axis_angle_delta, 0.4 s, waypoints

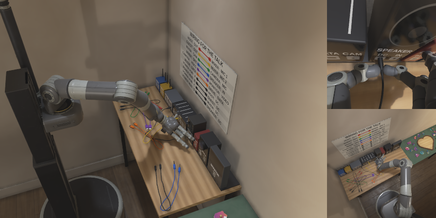R 744 -129 43, 68 -28 -67, -12 -95 27, 4, tips 0 -15 157, 30 95 176, 0 13 161, -30 103 174. Base. Camera 155 -1349 1382, 26 72 -64, 94 -35 -1

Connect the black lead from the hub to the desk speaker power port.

position: 0.3 0.0 0.1; rotation: -0.38 -0.14 0.92 0.4; gripper: 0.0; thumb: 0.0 1.6 -1.0; index: 0.0 -0.1 0.0; middle: 0.0 -2.7 -1.9; ring: 0.0 0.4 -0.3
base: 0.0 0.0 0.0
